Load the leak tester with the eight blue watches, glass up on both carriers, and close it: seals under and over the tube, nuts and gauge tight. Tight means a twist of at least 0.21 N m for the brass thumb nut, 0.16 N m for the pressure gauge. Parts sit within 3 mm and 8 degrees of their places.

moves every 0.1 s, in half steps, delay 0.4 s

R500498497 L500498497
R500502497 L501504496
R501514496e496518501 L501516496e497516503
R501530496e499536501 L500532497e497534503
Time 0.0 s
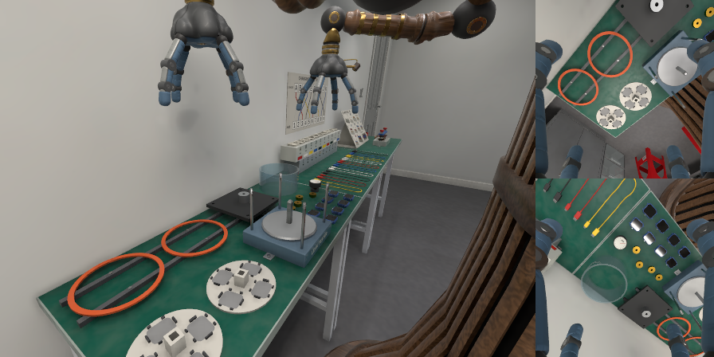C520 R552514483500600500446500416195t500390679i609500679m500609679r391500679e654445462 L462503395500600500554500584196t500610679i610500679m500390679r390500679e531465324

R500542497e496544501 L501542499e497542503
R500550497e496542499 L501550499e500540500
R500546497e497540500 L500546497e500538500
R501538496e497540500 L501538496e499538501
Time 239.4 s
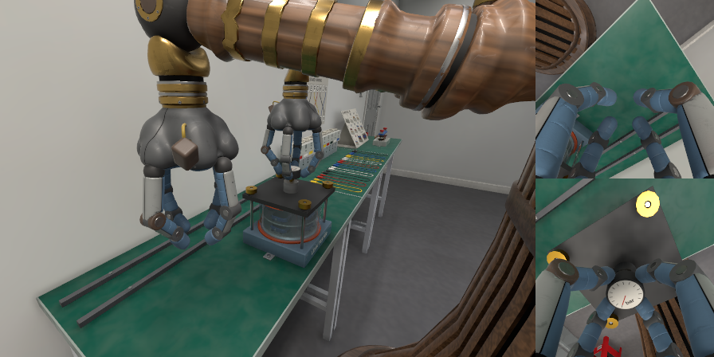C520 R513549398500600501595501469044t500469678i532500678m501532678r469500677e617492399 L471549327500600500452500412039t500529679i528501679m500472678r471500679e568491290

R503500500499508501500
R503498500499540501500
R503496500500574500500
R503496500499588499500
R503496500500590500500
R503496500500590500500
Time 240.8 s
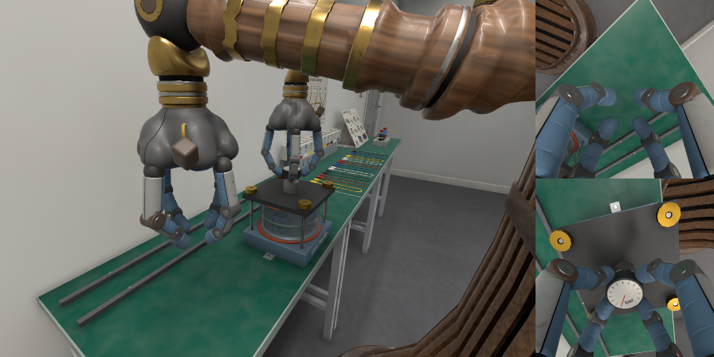C520 R514549398500600500489500401044t500468678i532499678m500532678r468500678e617492398 L471549327500600500452500412039t500529679i528501679m500472678r471500679e568491290

R501496499500590500500
R501496499500590500500
R501496499499590501500
R501496499499590501500
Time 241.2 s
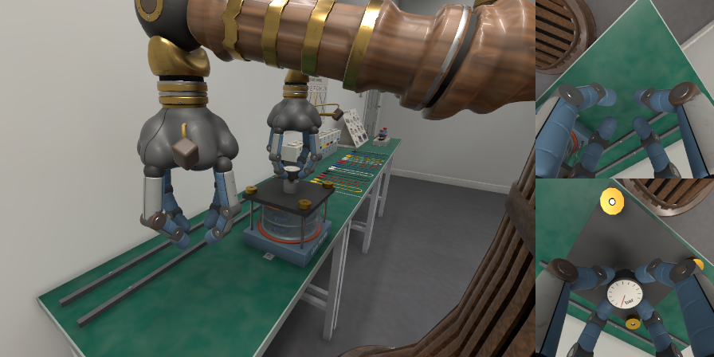C520 R514549398500600500422500438044t500468678i532499678m500532678r468500678e617492398 L471549327500600500452500412039t500529679i528501679m500472678r471500679e568491290

R501496499499590501500
R501496499499590501500
R501496499500590500500
R501496499500590500500
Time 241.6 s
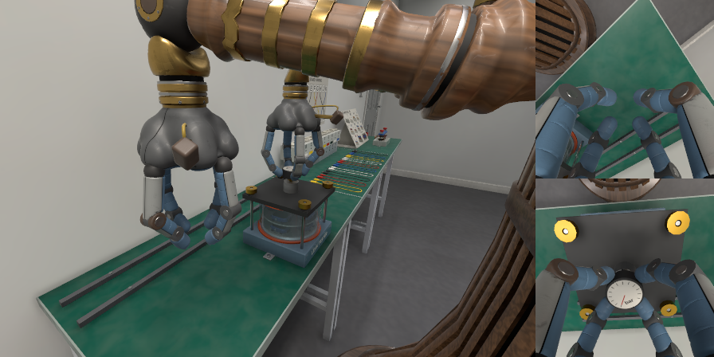C520 R514549398500600500400500504044t500468678i532500678m500532678r468500678e617492398 L471549327500600500452500412039t500529679i528501679m500472678r471500679e568491290

R501496499499590501500
R501496499499590501500
R501496499500590500500
R501496499500590500500t500508497i492500497m500489496r508500497
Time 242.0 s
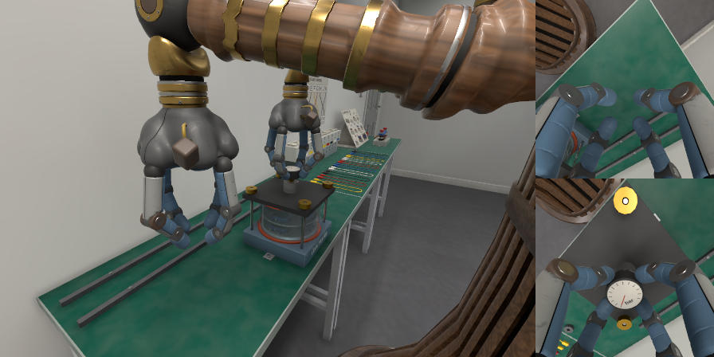C520 R514549398500600500426500568044t500468678i532500678m500532678r468500678e617492398 L471549327500600500452500412039t500529679i528501679m500472678r471500679e568491290

R503496500501590501500t500502499i497500499m500496499r503500499
R503496500501590501500t500499500i501500500m500501500r499500500
R503498500499572501500t500499500i501500500r499500500
R503498500499538501500t500498500i502500500m500502500r498500500
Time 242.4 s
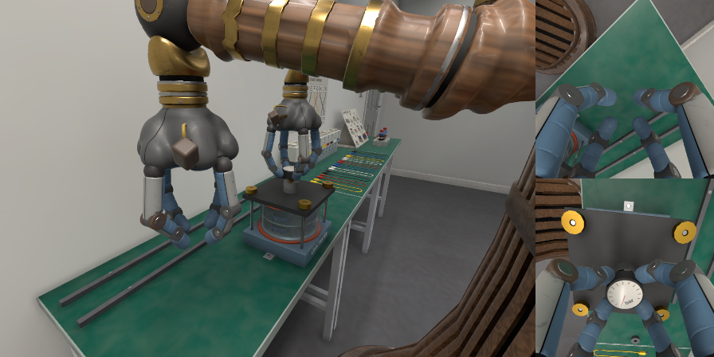C520 R514549398500600500488500599044t500469678i532500678m500532678r468500678e617492398 L471549327500600500452500412039t500529679i528501679m500472678r471500679e568491290

R503498500500490500500t500497500i502500500r498499500
R503500500500442500500t500494500i505500500m500505500r495499500
R503500500500416500500i505500500m500505500r495500500
R503498500500408500500t500496500i505500500r495500500
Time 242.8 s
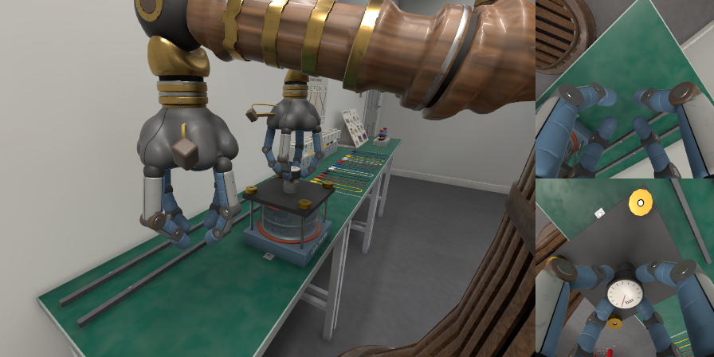C520 R513548398500600500546500589048t500467678i534500678m500534679r466500678e617492398 L471549327500600500452500412039t500529679i528501679m500472678r471500679e568491290

R503498500500408500500
R503500500500408500500m500501500
R503500500500408500500m500501500
R503498500500408500500
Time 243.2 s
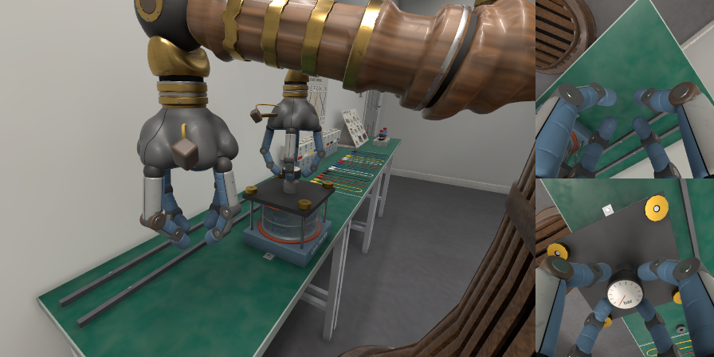C520 R513548397500600500510500599057t500462678i538500678m500538679r462499678e617492398 L471549327500600500452500412039t500529679i528501679m500472678r471500679e568491290

R503498500500408500500
R501498501501410501500
R501500501501410501500
R503500500500408500500
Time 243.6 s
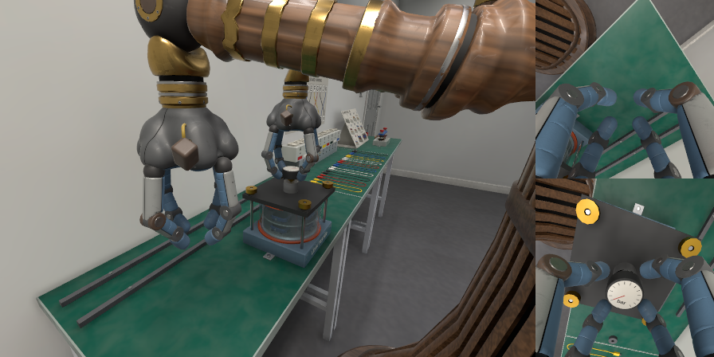C520 R514548397500600500435500576061t500460678i540500678m500540679r459500678e617492398 L471549327500600500452500412039t500529679i528501679m500472678r471500679e568491290

R503498500501408499500
R503498500501408499500
R503500500500408500500
R503498500500410500500
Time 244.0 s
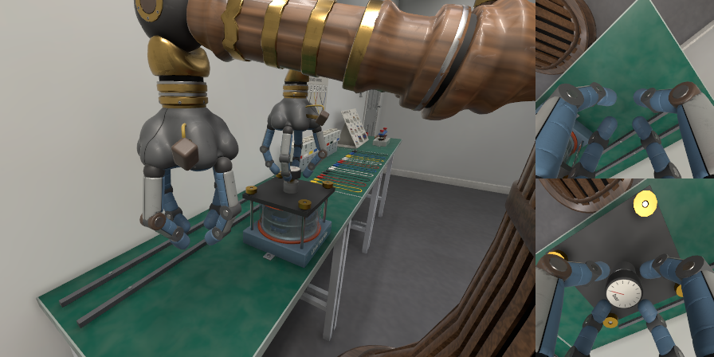C520 R513548398499600500401500514061t500460678i541500678m500541679r459500678e617492398 L471549327500600500452500412039t500529679i528501679m500472678r471500679e568491290

R503498500500410500500
R503498500500408500500
R503500500500408500500
R503500500500408500500
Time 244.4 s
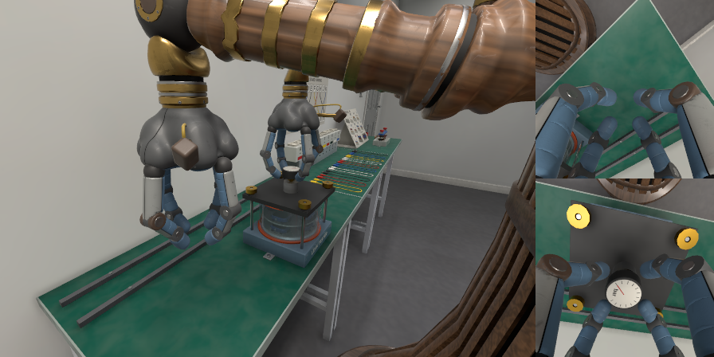C520 R513548398500600500417500445061t500460678i541500678m500541679r459500678e617492398 L471549327500600500452500412039t500529679i528501679m500472678r471500679e568491290

R503498500501408501500
R503498500501410501500
R503498500500410500500
R503498500500408500500
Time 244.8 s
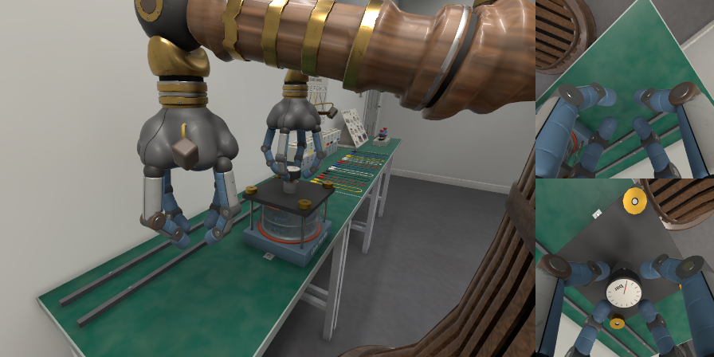C520 R514548397500600500474500404061t500460678i541500678m500541679r459500678e617492398 L471549327500600500452500412039t500529679i528501679m500472678r471500679e568491290

R503500500500428500500t500504500i495500500m500494500r504500500
R503500500500462500500t500510501i490500501m500489500r510500501
Rt500511501i489500501m500488500r511500501
R501498501500498500500t500510500i489500500m500494500r511500500
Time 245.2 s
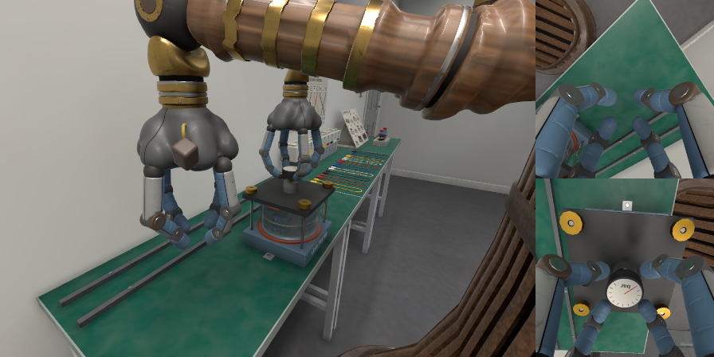C520 R513548397500600500543500410061t500460678i541500678m500541679r459500678e617492399 L471549327500600500452500412039t500529679i528501679m500472678r471500679e568491290

Rt500499499i499500499m500499499
Rt500505497i493499496m500493496r505500497
Rt500509495i487499493m500486494r511500494
Rt500513495i482500493m500483493r514500493
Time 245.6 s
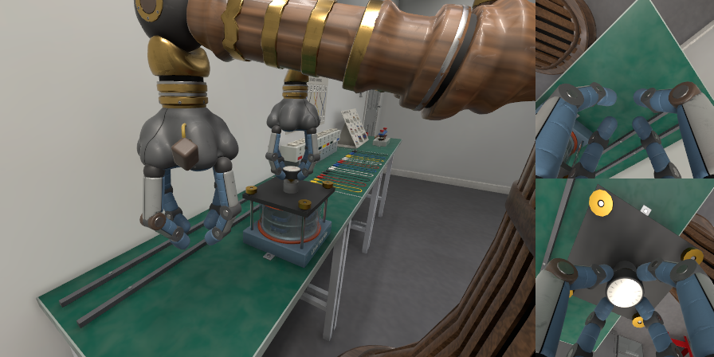C520 R513548397500600500566500425045t500467680i533500680m500532680r468500680e617492399 L471549327500600500452500412039t500529679i528501679m500472678r471500679e568491290

Rt500513495i482500492m500483493r516500493
R504498501
hold
R504498501
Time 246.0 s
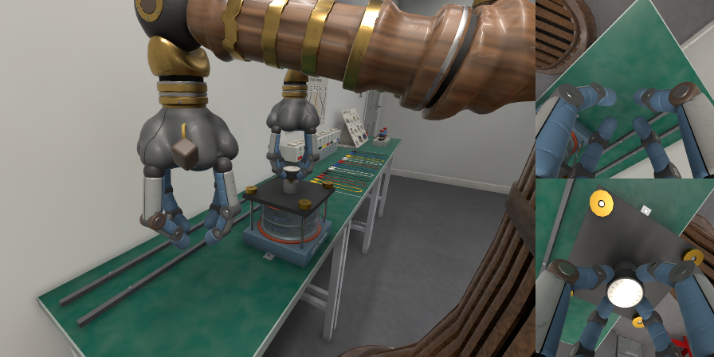C520 R513548398500600500566500425043t500468679i532500679m500532679r469500679e617492399 L471549327500600500452500412039t500529679i528501679m500472678r471500679e568491290

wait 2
R504498501501540501500
R504498501501578501500
R504498501500590500500
R504498501499592501500
R504498501500592500500
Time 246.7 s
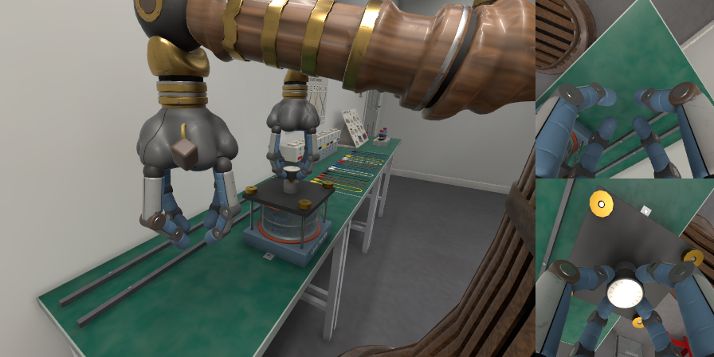C520 R513548398500600500556500417043t500469679i532500679m500532679r469500679e617492399 L471549327500600500452500412039t500529679i528501679m500472678r471500679e568491290

R503498500500590500500
R503498500500590500500i483498493m502483493
R503498500500590500500
R503498500500590500500
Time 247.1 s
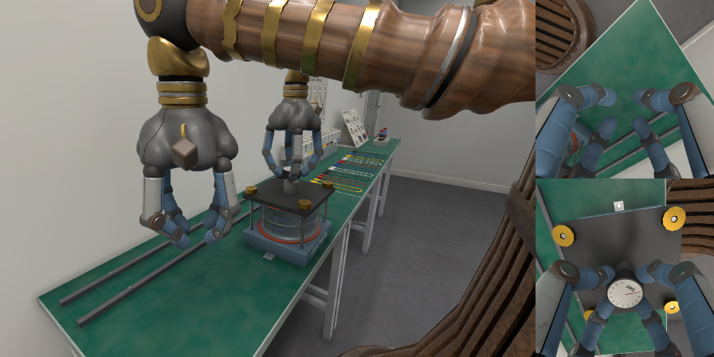C520 R513548398499600500497500400043t500469679i532501679m499532679r469500679e617492398 L471549327500600500452500412039t500529679i528501679m500472678r471500679e568491290

R504498499499590501500
R504498499499590501500
R504498499500590500500
R504498499500590500500
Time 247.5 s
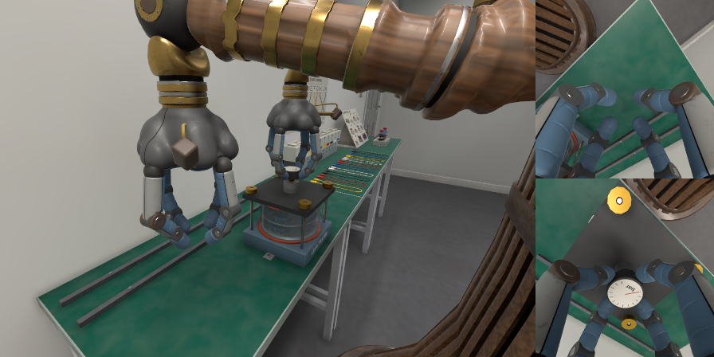C520 R513548398500600501433500426043t500469679i532500679m500532679r469500679e617492398 L471549327500600500452500412039t500529679i528501679m500472678r471500679e568491290

R503498500500590500500
R503498500500590500500
R503498500500590500500
R503498500499590501500
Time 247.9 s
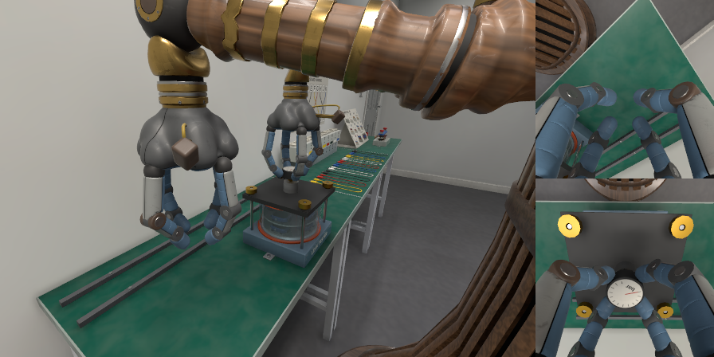C520 R514548398500600500401500487043t500469679i532500679m500532679r469500679e617492398 L471549327500600500452500412039t500529679i528501679m500472678r471500679e568491290

R503498500499590501500
R501498499500590500500
R501498499500590500500
R501498499500590500500
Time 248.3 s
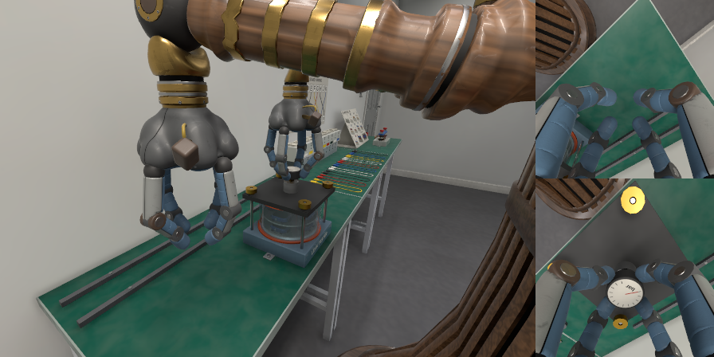C520 R514548398500600500421500562043t500469679i532500680m500532679r469500679e617492398 L471549327500600500452500412039t500529679i528501679m500472678r471500679e568491290

R503498500500590500500i483500492r516500492
R503498500500590500500
R501498501500590500500
R501498501500590500500t500509497i487500495m500487495r512499495
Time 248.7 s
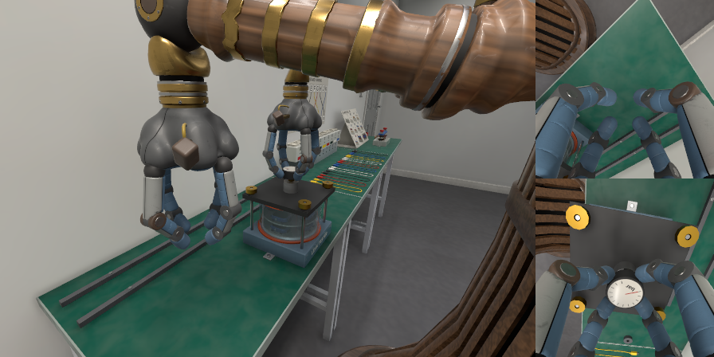C520 R514549398500600500480500598043t500469679i532500680m500532679r469500679e617492398 L471549327500600500452500412039t500529679i528501679m500472678r471500679e568491290

R501498501500590500500t500503499i496500499m500496499r504500499
R501498501501590501500t500499500i501500500m500501500r499500500
R503498500501572501500i501500500
R503500500499538501500t500498499i502500499m501502499r499500499
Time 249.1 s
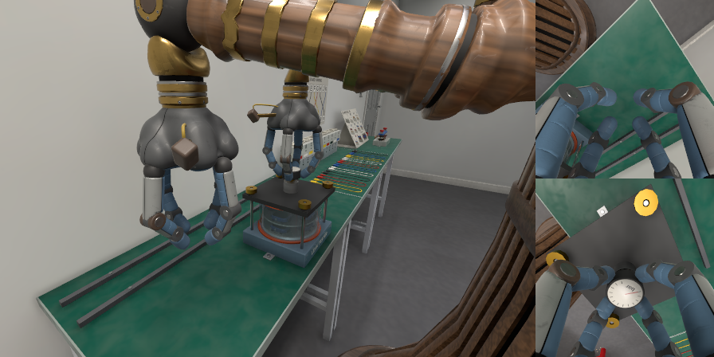C520 R514549398500600500541500591043t500469679i532500679m500532679r469500679e617492398 L471549327500600500452500412039t500529679i528501679m500472678r471500679e568491290

R503500500499492501500t500498499i502500499m500502499r498500499
R503498500500444500500t500495500i505500500m500505500r495500500
R503498500500416500500t500493500i507500500m500507500r492500500
R503500500500410500500i505500500r494500500
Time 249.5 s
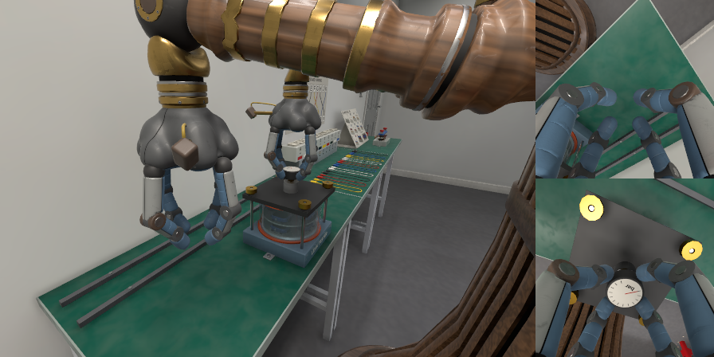C520 R514548398500600500585500553047t500467680i534500680m500534680r467500680e617492397 L471549327500600500452500412039t500529679i528501679m500472678r471500679e568491290

R503500500500410500500
R503498500500410500500
R503498500500410500500
R503500500500410500500
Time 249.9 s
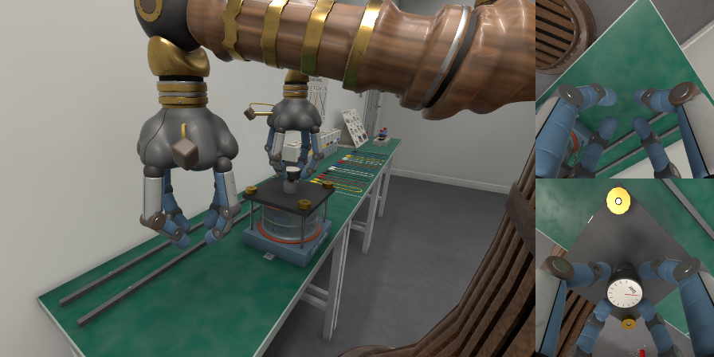C520 R514548398500600500546500589061t500460679i540500679m500540679r460500679e617492398 L471549327500600500452500412039t500529679i528501679m500472678r471500679e568491290

R501500501500410500500
R501498501500410500500
R503498500501410501500t500501500
R503498500501410501500
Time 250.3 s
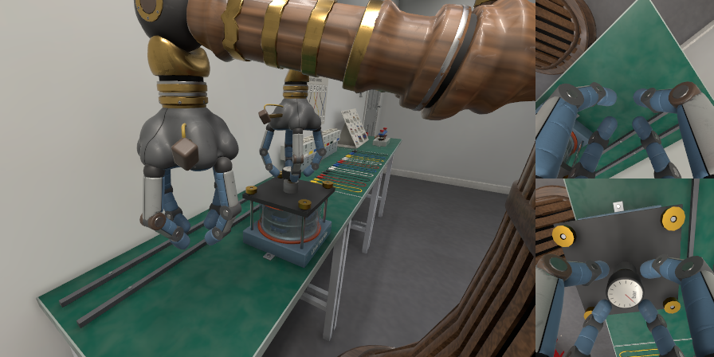C520 R514549398500600500477500597063t500459679i541500679m500541679r459500679e617492398 L471549327500600500452500412039t500529679i528501679m500472678r471500679e568491290

R503500500500410500500
R503500500500410500500
R503498500500410500500
R503498500501410499500
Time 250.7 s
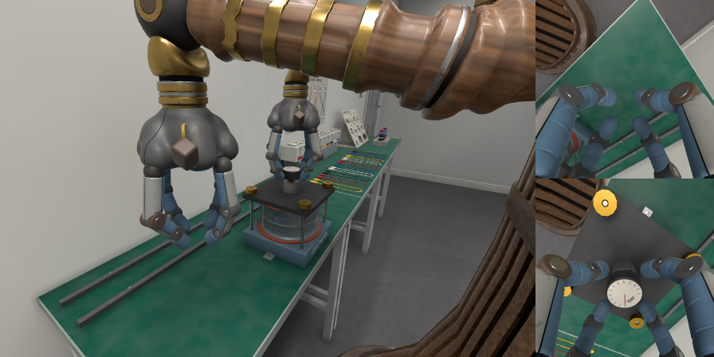C520 R514548398499600500419499559062t500459679i541500679m500541679r459500679e617492398 L471549327500600500452500412039t500529679i528501679m500472678r471500679e568491290

R503500500501410499500
R503500500500410500500
R503498500500412500500
R503498500500412500500
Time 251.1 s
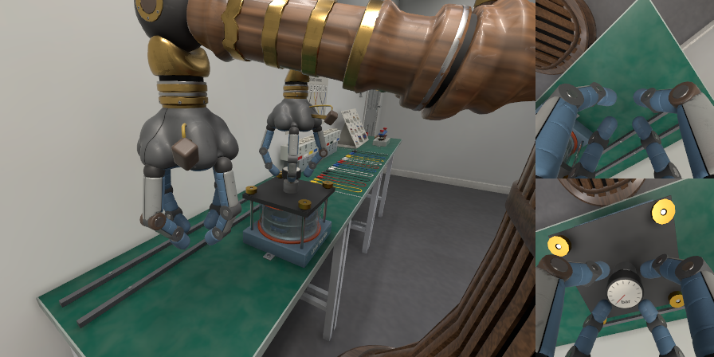C520 R514548398500600500400500492062t500460679i541500679m500541679r459500679e617492398 L471549327500600500452500412039t500529679i528501679m500472678r471500679e568491290

R503498500500410500500
R503498500500410500500
R501498501501410501500
R501500501501410501500
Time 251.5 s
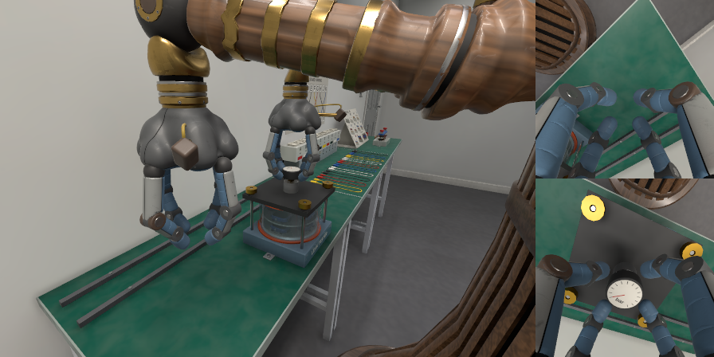C520 R514548398500600500423500436062t500460679i541500679m500541679r459500679e617492398 L471549327500600500452500412039t500529679i528501679m500472678r471500679e568491290

R503500500500410500500
R504498499500410500500
R503498500500410500500
R503500500500416500500t500503500i496500500m500497500r503500500
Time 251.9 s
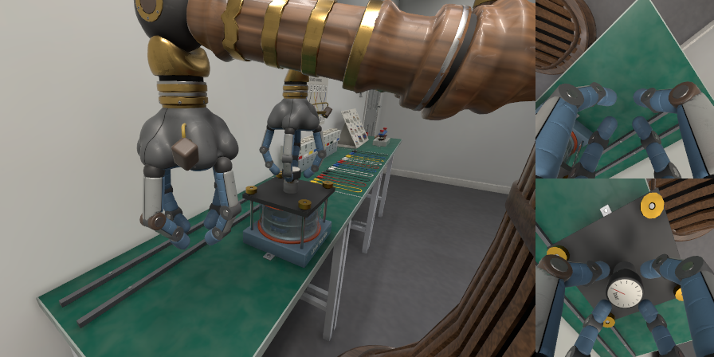C520 R514548398500600500493500400062t500460679i541500679m500541679r459500679e617492398 L471549327500600500452500412039t500529679i528501679m500472678r471500679e568491290

R503500500500446500500t500509500i491500500m500491500r509500500
R503498500500478500500t500513500i487500500m500488500r513500500
Rt500511500i488500500m500487500r512500500
Rt500503498i496500498m500496498r504500498
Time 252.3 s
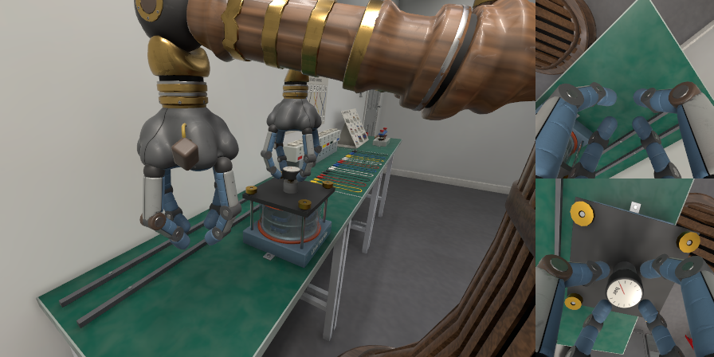C520 R514549398500600500558500418061t500460679i540500679m500541679r460500679e617492399 L471549327500600500452500412039t500529679i528501679m500472678r471500679e568491290

Rt500506495i491499494m500492494r509500494
Rt500510493i486499491m500486491r514500491
R503498500501506501500t500510495i486500493m500487494
R503496500501538501500i487500494m500488495r513500494
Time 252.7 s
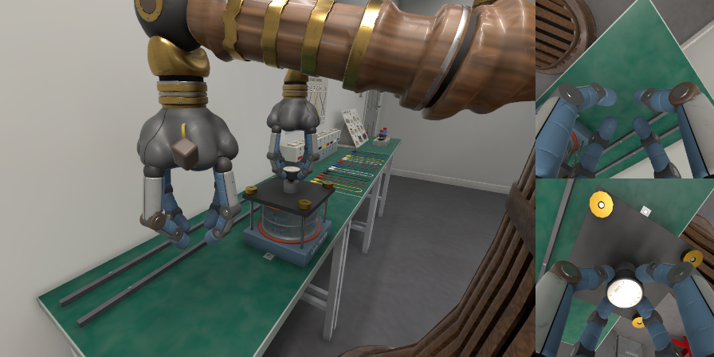C520 R514548398500600500566500425045t500468681i532500681m500533681r467500681e617492399 L471549327500600500452500412039t500529679i528501679m500472678r471500679e568491290

R503496500499574501500
R503496500499588501500m499488495r512499494
R503496500500590500500
R503496500500590500500
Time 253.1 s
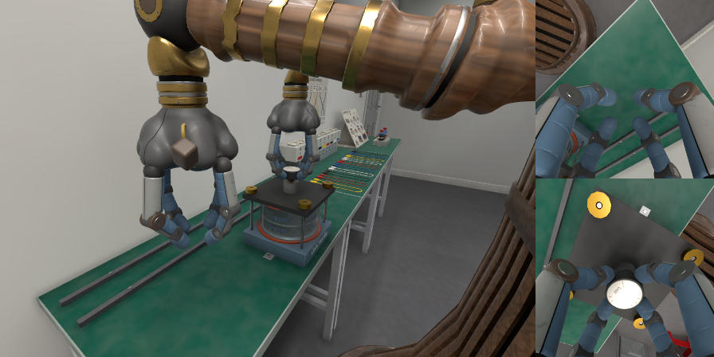C520 R514549398500600501555500417044t500468678i532500678m501532678r468501678e617492399 L471549327500600500452500412039t500529679i528501679m500472678r471500679e568491290

R503496500500590500500
R503496500500590500500
R503496500500590500500
R503496500499590501500
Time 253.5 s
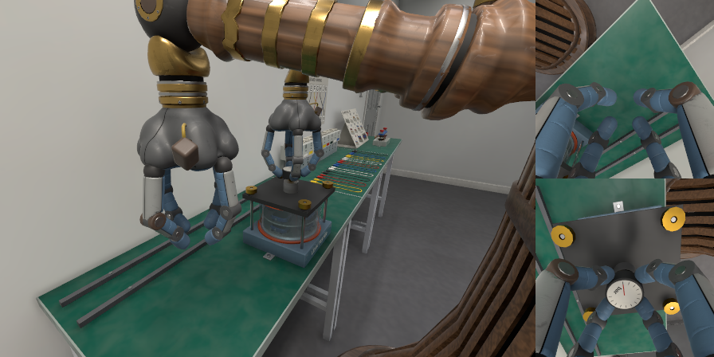C520 R514549398500600500489500401044t500468678i532500678m500532678r468500678e617492398 L471549327500600500452500412039t500529679i528501679m500472678r471500679e568491290

R503496500499590501500
R503496500500590500500
R503496500500590500500
R503496500500590500500
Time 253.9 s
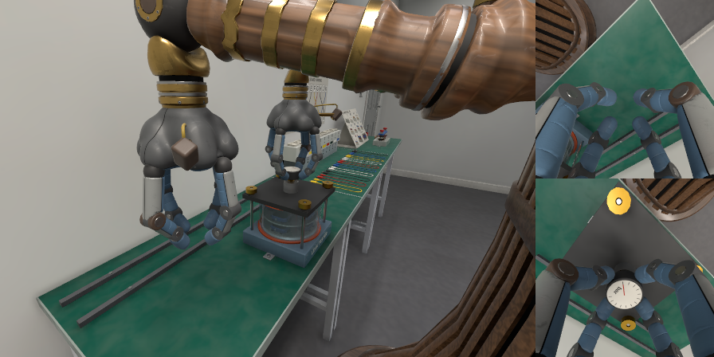C520 R514549398500600500433500426044t500468678i532500678m500532678r468500678e617492398 L471549327500600500452500412039t500529679i528501679m500472678r471500679e568491290

R503496500500590500500
R503496500500590500500r513498495
R503496500500590500500
R503496500500590500500
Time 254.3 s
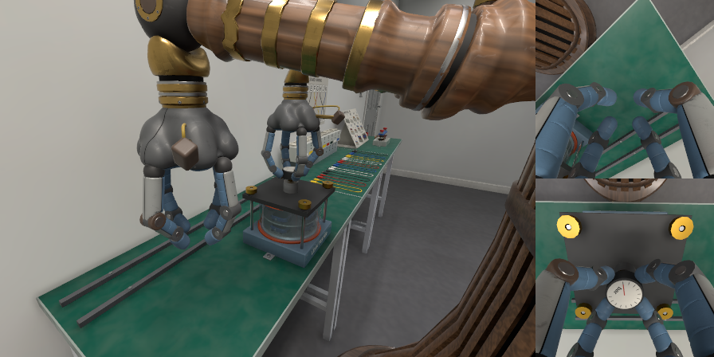C520 R514549398500600500400500496044t500468678i532500678m500532678r468500678e617492398 L471549327500600500452500412039t500529679i528501679m500472678r471500679e568491290

R504496501501590501500
R504496501501590501500
R503496500499592501500
R503496500499592501500
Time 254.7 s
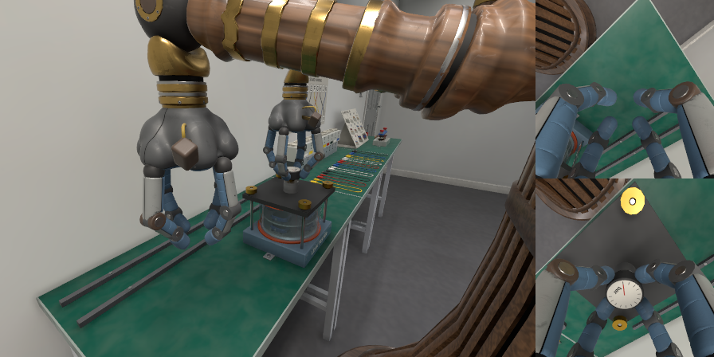C520 R514549398500600500421500561044t500468678i532500678m500532678r468500678e617492398 L471549327500600500452500412039t500529679i528501679m500472678r471500679e568491290

R503496500500590500500
R503496500500590500500
R503496500500590500500
R503496500500590500500t500507497i490500496m499491496r510498496
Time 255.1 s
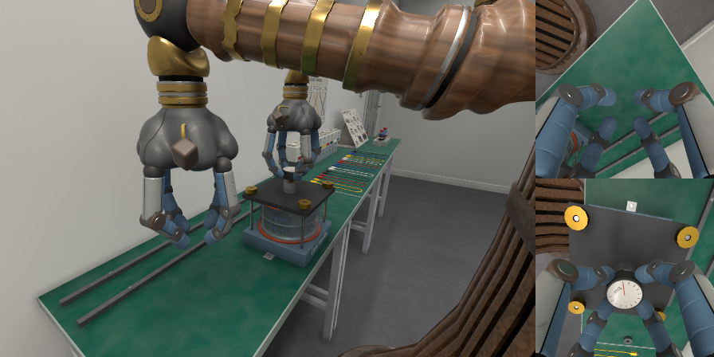C520 R514549398500600500481500598044t500468678i532500678m501532678r468500678e617492398 L471549327500600500452500412039t500529679i528501679m500472678r471500679e568491290

R503496500499590501500t500502499i497500499m500497499r503499499
R503496500499590501500t500499500i501500500m500501500r499500500
R503496500500570500500t500499500i501500500m500501500r499500500
R503498500500536500500t500498500i502500500m500502500r498500500
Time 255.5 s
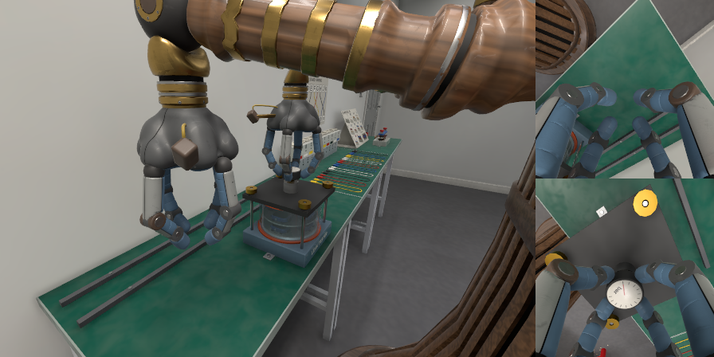C520 R514549398500600500549500587044t500468678i532500678m500532678r468500678e617492398 L471549327500600500452500412039t500529679i528501679m500472678r471500679e568491290

R503500500500492500500t500498500i502500500m500502500r498500500
R503500500500444500500t500494500i506500500m500506500r494500500
R503498500501416501500i506500500
R503498500501410501500t500496500m499504500
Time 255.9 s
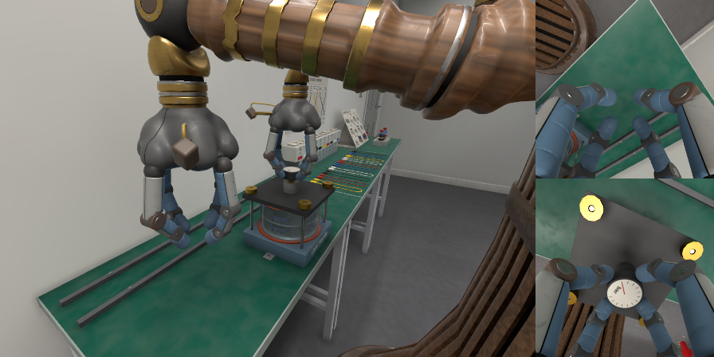C520 R514549398500600500585500552048t500466679i534500679m501534678r466500679e617492397 L471549327500600500452500412039t500529679i528501679m500472678r471500679e568491290

R503500500500410500500t500498500m499502500r498500500
R503500500500410500500
R503498500500410500500r499500500
R503498500500410500500
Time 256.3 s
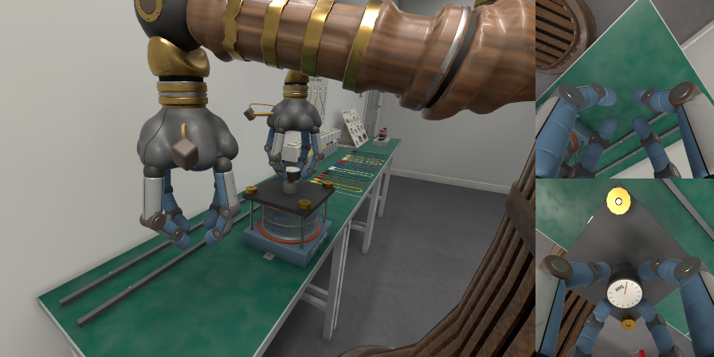C520 R514549398499600500545500589059t500460679i540500679m501539678r461500679e617492397 L471549327500600500452500412039t500529679i528501679m500472678r471500679e568491290

R503500500500410500500
R503500500500410500500
R503498500500410500500
R501498501500410500500
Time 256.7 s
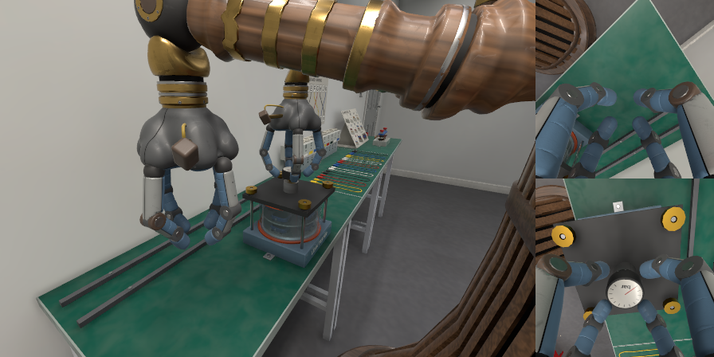C520 R514549398500600500476500597061t500459679i540500679m500540678r460500679e617492398 L471549327500600500452500412039t500529679i528501679m500472678r471500679e568491290

R501498501500410500500
R503498500501412501500
R503500500501412501500
R503500500501410499500
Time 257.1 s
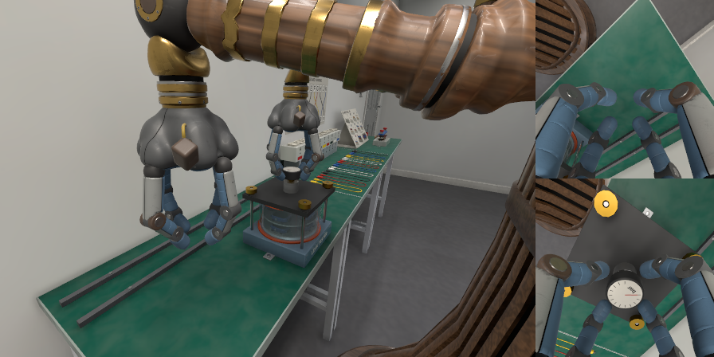C520 R514549398500600500419500558061t500459679i540500679m500540678r459500679e617492398 L471549327500600500452500412039t500529679i528501679m500472678r471500679e568491290

R503498500501410499500
R503498500500410500500
R503500500500410500500
R503500500500410500500
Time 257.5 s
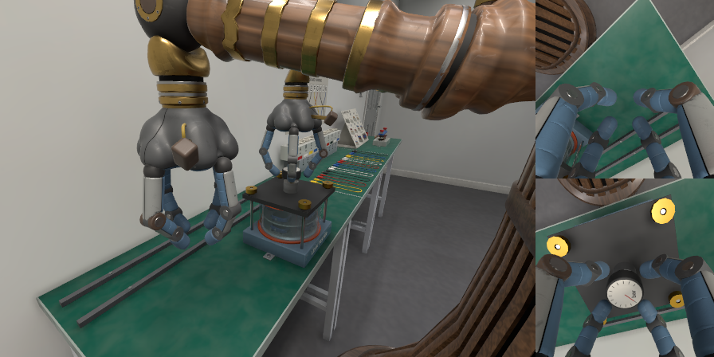C520 R514549398500600500400500492061t500459679i540500679m500540678r459500679e617492398 L471549327500600500452500412039t500529679i528501679m500472678r471500679e568491290

R503498500500410500500
R503498500500410500500
R503498500501410501500
R503498500501412501500
